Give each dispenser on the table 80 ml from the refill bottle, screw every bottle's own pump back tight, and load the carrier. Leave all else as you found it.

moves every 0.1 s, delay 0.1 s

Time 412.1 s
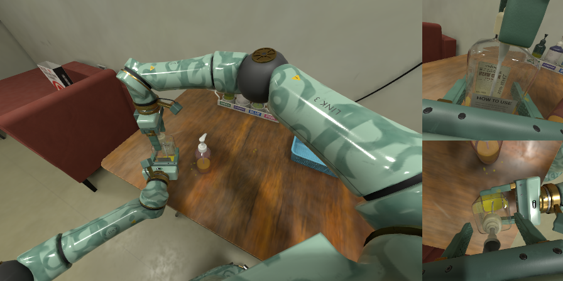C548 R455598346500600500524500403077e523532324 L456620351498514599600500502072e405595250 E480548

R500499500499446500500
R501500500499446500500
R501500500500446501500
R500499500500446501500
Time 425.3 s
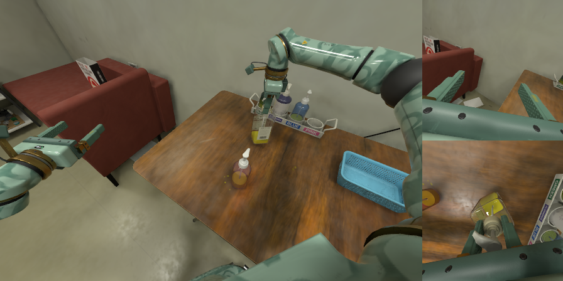C548 R552590379501600498523502597031e595535322 L409574336509514599600500491100e368556221 E480548

B527517521
B527517521
B527517521
B527516521
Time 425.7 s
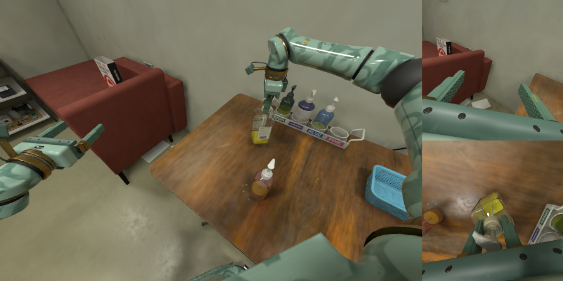C548 R552590379501600498523502597031e596535322 L409574336509514599600500491100e368556220 E480548

B527516520
B526516520
B525515519
B523514519
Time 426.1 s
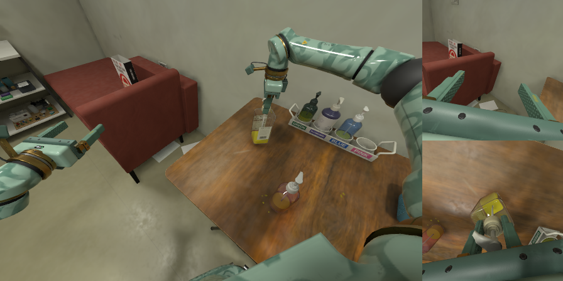C548 R552591379501600498523502597031e594535323 L409574336509514599600500491100e367556220 E480548

B522514518
B521513516
B520512515
B518511514
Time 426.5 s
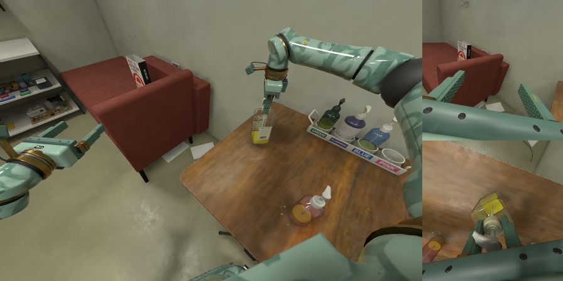C548 R552590379501600498523502597031e596535322 L409574336509514599600500491100e368556220 E480548

B516510513
B514509511
B512507509
B510506508
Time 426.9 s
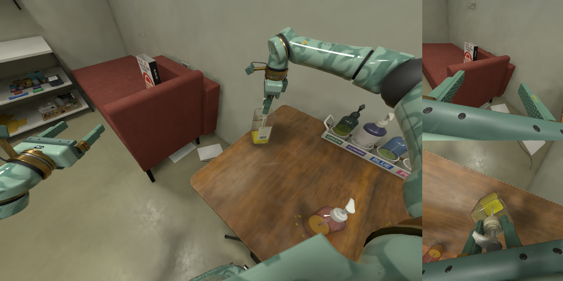C548 R552590379501600498523502597031e596535322 L409574336509514599600500491100e368556220 E480548

B508505506
B506503504
B503502502
hold
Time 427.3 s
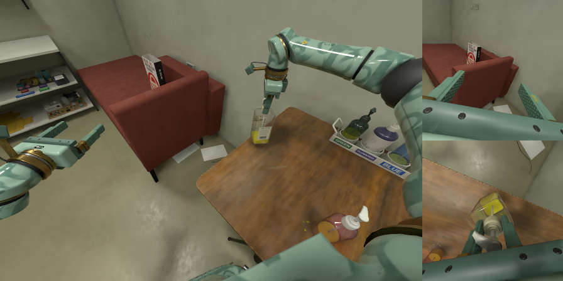C548 R552590379501600498523502597031e596535322 L409574336509514599600500491100e368556220 E480548

hold
hold
hold
R507499501
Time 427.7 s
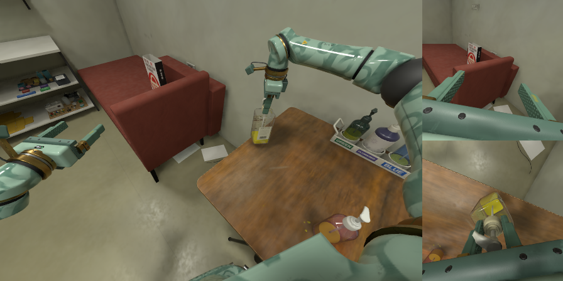C548 R552590379501600498523502597031e596535322 L409574336509514599600500491100e368556220 E480548

R517499503
R531499507501501500500
R541500510501502500500
R549500512
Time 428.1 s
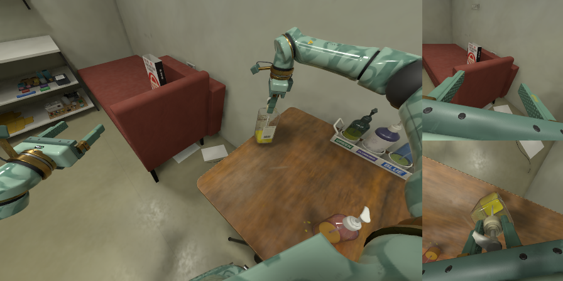C548 R561591381501600498524501597031e600535320 L409574336509514599600500491100e368556220 E480548

R553500513501502500500
R554499514
R553501513501502500500
R546505511
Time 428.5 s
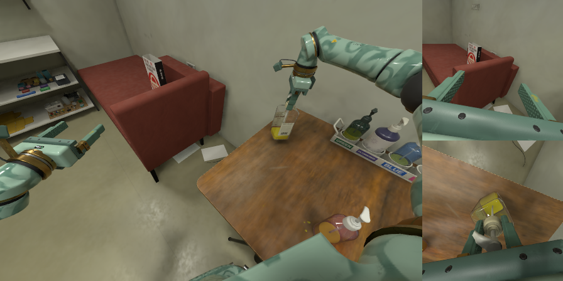C548 R580591386500600499526501597031e603535317 L409574336509514599600500491100e368556220 E480548

R537510509
R522514506
R510514503
R503511501
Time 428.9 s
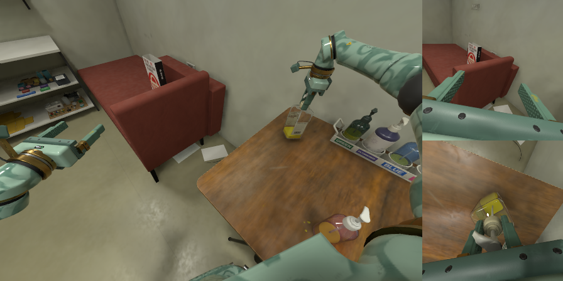C548 R596596390500600499527501596031e602538318 L409574336509514599600500491100e368556220 E480548

R501505500501501500500
R500502499
hold
hold
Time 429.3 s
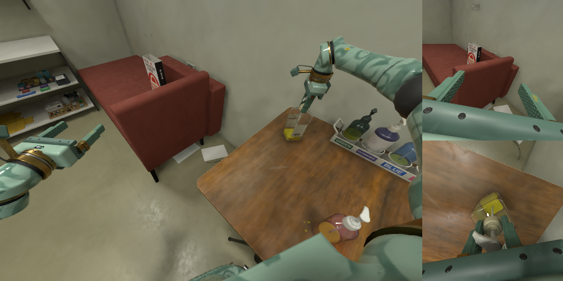C548 R597598390500600500528500596031e603539318 L409574336509514599600500491100e368556221 E480548

hold
hold
hold
hold
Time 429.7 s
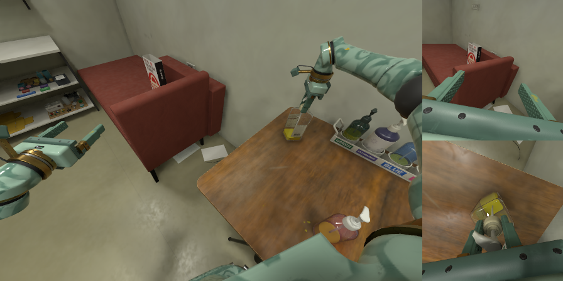C548 R597598390500600500528500596031e603539318 L409574336509514599600500491100e368556221 E480548

R500500500
hold
hold
hold
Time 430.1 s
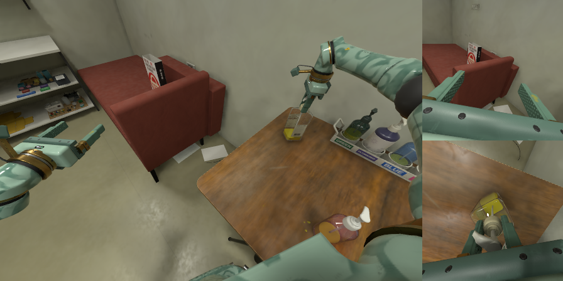C548 R597598390500600500528500596031e603539318 L409574336509514599600500491100e368556220 E480548

R500499500
hold
hold
hold
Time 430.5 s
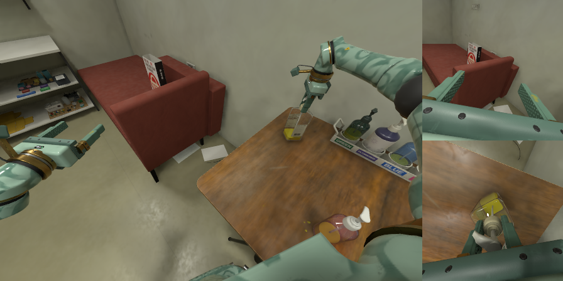C548 R597598390500600500528500596031e602539318 L409574336509514599600500491100e368556220 E480548

R500499499500500500521
hold
hold
hold
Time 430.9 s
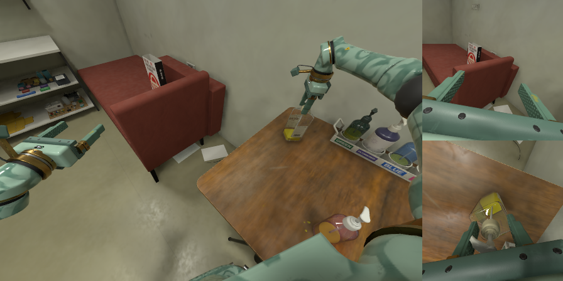C548 R597598390500600500528500596052e603539318 L409574336509514599600500491100e368556220 E480548

R500500500
hold
R500499500
R499490500
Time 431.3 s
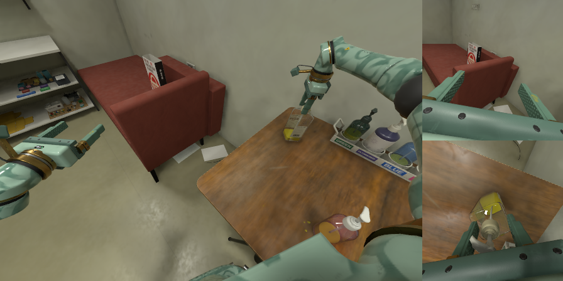C548 R596598390500600500528500596052e602539318 L409574336509514599600500491100e368556220 E480548

R499478500
R498465499500499499500
R496456498500498499500
R488458495499493497500
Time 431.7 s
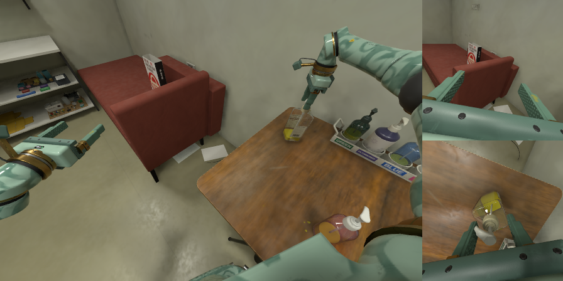C548 R596587390501600500527500596052e602533318 L409574336509514599600500491100e368556220 E480548

R476469490499487495500
R464483485499481492500
R455492481499476490500
R450499480499473489500
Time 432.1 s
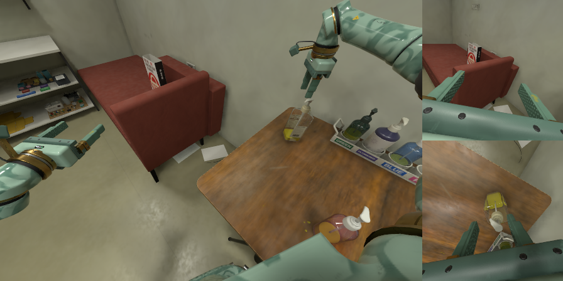C548 R585576386509600501506499600052e603528317 L409574336509514599600500491100e368556220 E480548

R447502480500472488500
R448504480502473489500
R448504479503473490500
R448506479504472490500
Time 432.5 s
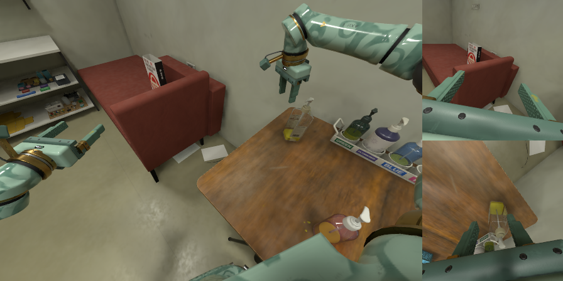C548 R566577378523597508471499596052e600526318 L409574336509514599600500491100e368556220 E480548

R448506479505472490500
R447506480506472491500
R448506480507473492500
R447507479508472493500
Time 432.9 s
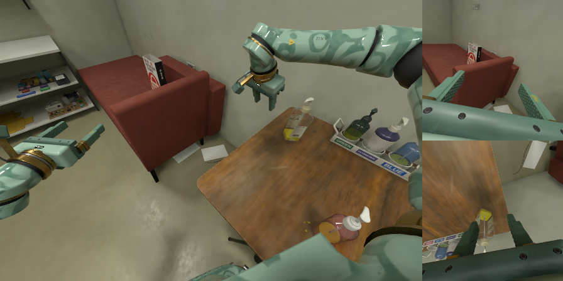C548 R541579369531590529432500573052e589524324 L409574336509514599600500491100e368556220 E480548

R447507479509472493500e468494511
R448506480510473494500e467493510
R450505481510474496500e466489507
R460504484508478497500e472489504
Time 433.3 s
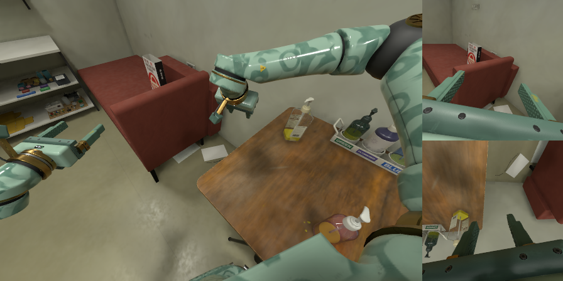C548 R519582360524581553409500541052e575520328 L409574336509514599600500491100e368555220 E480548

R471501489506484498500
R485502493503492499500
R494501498501497500500
hold
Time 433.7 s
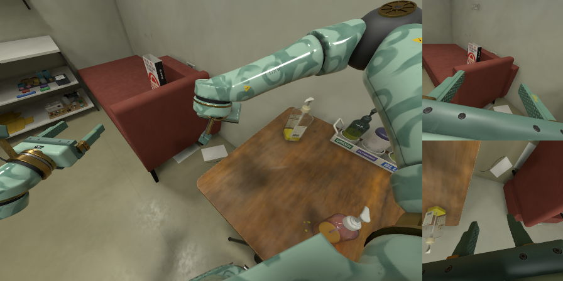C548 R509583356515576563403500523052e569519329 L409574336509514599600500491100e368556220 E480548

hold
hold
B498499498
B490498493
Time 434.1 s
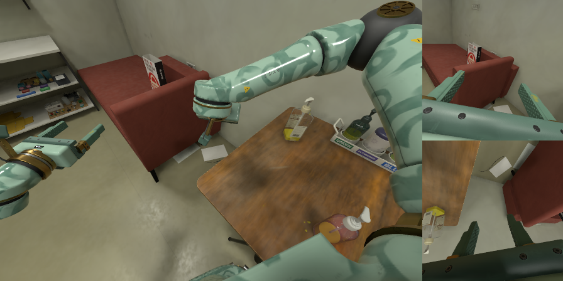C548 R508583356515577563403500523052e569519329 L409574336509514599600500491100e368556220 E480548

R501499499 B479495485
B467492476
B457490469
B448488462
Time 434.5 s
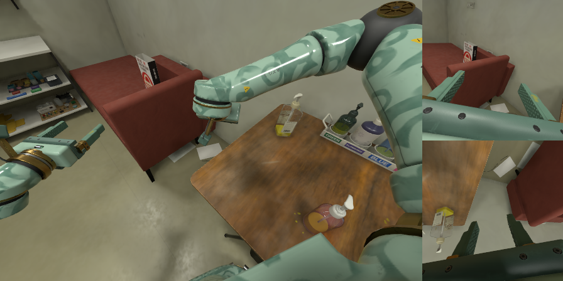C548 R509583356515577562403500523052e569519329 L409574336509514599600500491100e368556220 E480548

B441487457
B436486453
B434486451
B435486452
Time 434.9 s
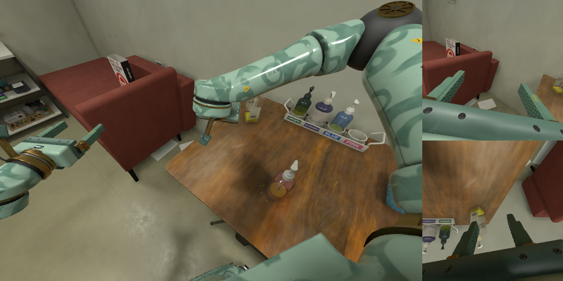C548 R508583356515577562403500523052e569519329 L409574336509514599600500491100e368556220 E480548

B437486454
B442487458
B449489463
B458490469
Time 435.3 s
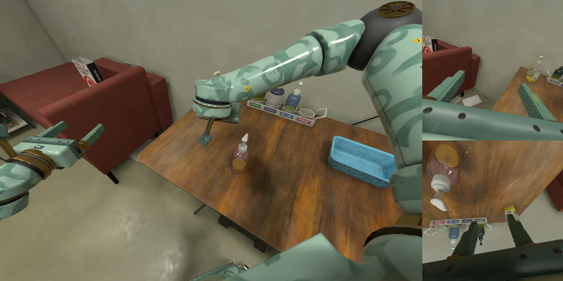C548 R508583357515577563403500523052e568519329 L409574336509514599600500491100e367556221 E480548

B470492478
B481495486
hold
hold
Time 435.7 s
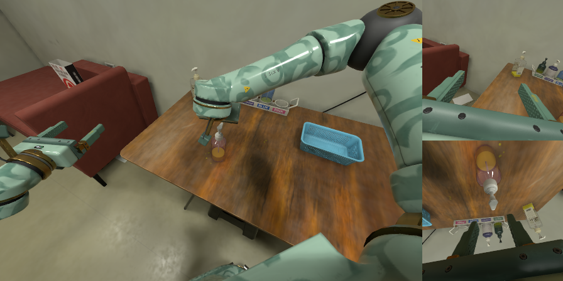C548 R508583357515577563403500523052e569519329 L409574336509514599600500491100e367556221 E480548

hold
hold
hold
hold
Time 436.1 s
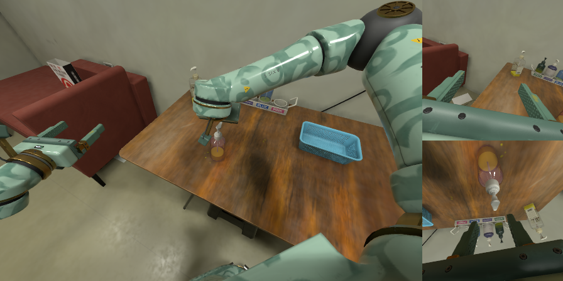C548 R508583356515577563403500523052e569519329 L409574336509514599600500491100e368556220 E480548

hold
hold
R498504501500498500504
R495509503500496500500
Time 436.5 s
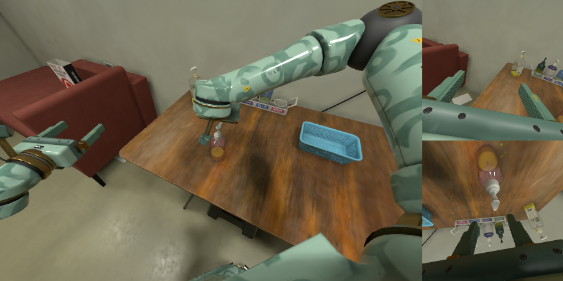C548 R508583357515577563403500523052e569519329 L409574336509514599600500491100e368556220 E480548

R493519504500495500500
R493526504500495500500e493508503
R495533503500496500500e492512504
R497534501500497501500e494518504
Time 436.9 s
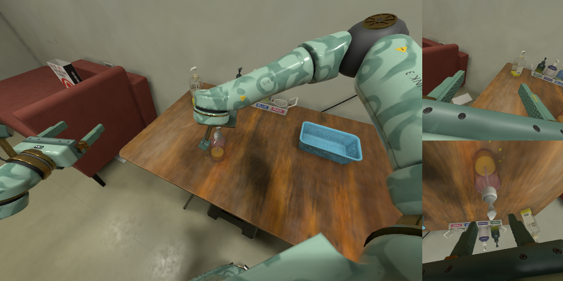C548 R506591358511577563401501517056e567523330 L409574336509514599600500491100e368556220 E480548

R499531500e495519503
R501524500
R501516499
R500509499
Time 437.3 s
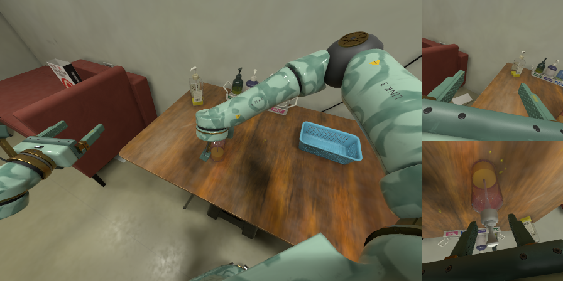C548 R505604359509577563401500515056e565530331 L409574336509514599600500491100e368556220 E480548

hold
hold
R501499499500500500468
hold
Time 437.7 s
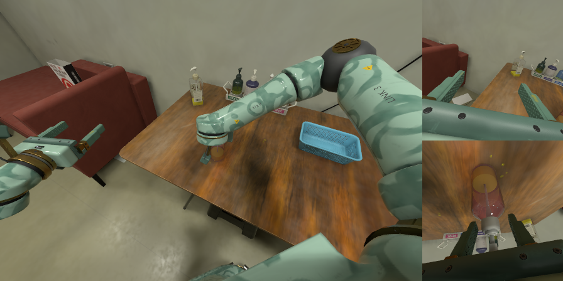C548 R505606359509577564401500514056e564531332 L409574336509514599600500491100e368556220 E480548

hold
hold
hold
R500501500500500500494
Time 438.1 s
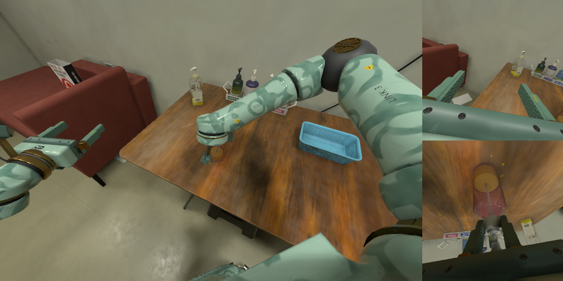C548 R505606359509577564401500514029e564531332 L409574336509514599600500491100e368556220 E480548

hold
hold
hold
R502495501
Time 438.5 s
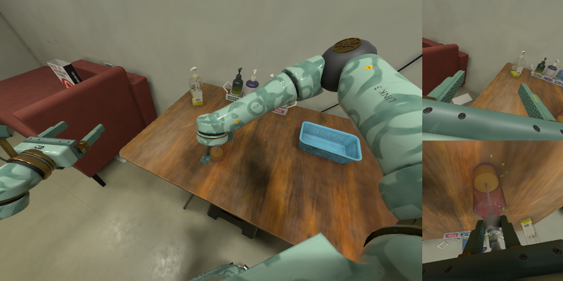C548 R505606359509577564401500514029e564531332 L409574336509514599600500491100e368556221 E480548

R506489503500498500500
R515482506500494500500
R525480509500490500500
R537482514500487500500
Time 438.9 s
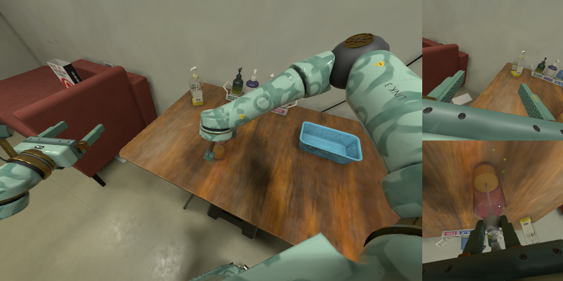C548 R509601361506577564400500509029e575527329 L409574336509514599600500491100e368556220 E480548

R545487518500484500500
R549490519500482500500
R549490519500482500500
R549490519500482501500e558507458
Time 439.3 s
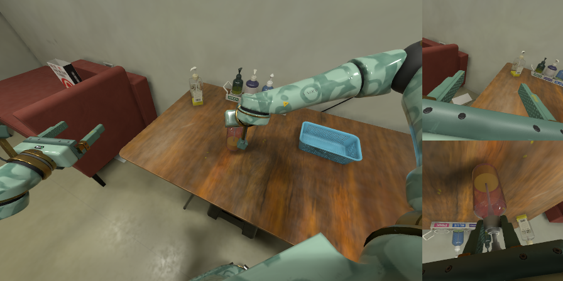C548 R528596368491577563401500485029e603529317 L409574336509514599600500491100e368556220 E480548

R549490520500481501500e549511457
R548490520500481500500e539516460
R549490520501482500500
R547490519501483500500
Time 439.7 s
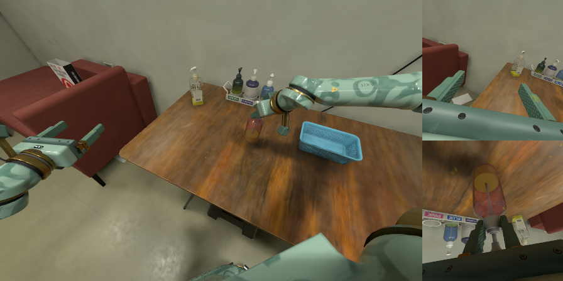C548 R548592377474577558409500459029e620534300 L409574336509514599600500491100e368556220 E480548

R543490518501484500500
R532493513501488500500
R521496508501492500500
R510497503
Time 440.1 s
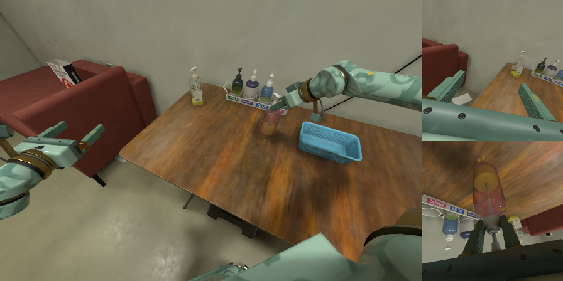C548 R563589383463577552418499443029e624536294 L409574336509514599600500491100e368556220 E480548

hold
hold
hold
R500500500500499500500
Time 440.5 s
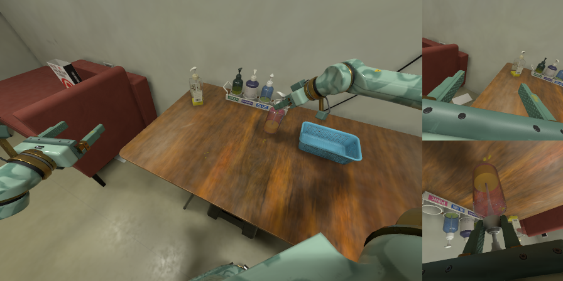C548 R566589384462577552420500440029e625536294 L409574336509514599600500491100e368556220 E480548

hold
R500499499 B502497506
B508490517
B515483530
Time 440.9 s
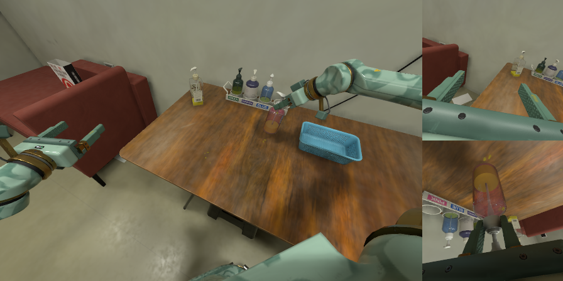C548 R566589384461577551420500439029e625536294 L409574336509514599600500491100e368556221 E480548

B520478539
B522476543
B521476542
B517480535
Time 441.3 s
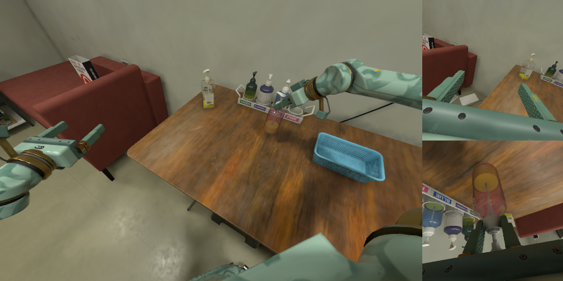C548 R566589384461577551420500439029e624536297 L409574336509514599600500491100e369556219 E480548

B512487524
hold
hold
hold
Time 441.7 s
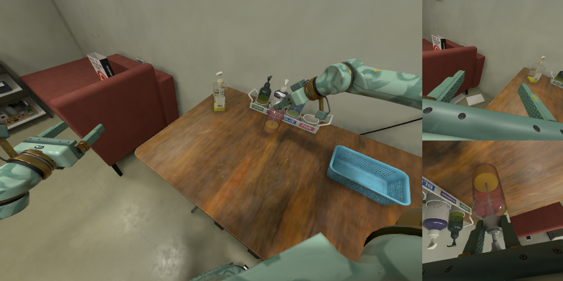C548 R566589384461577551420500439029e625536294 L409575336509514599600500491100e368556220 E480548

hold
hold
hold
hold
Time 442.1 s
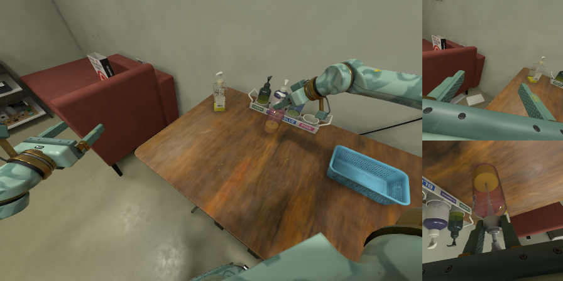C548 R566589384461577551420500439029e625536294 L409575336509514599600500491100e368556220 E480548

hold
hold
hold
hold
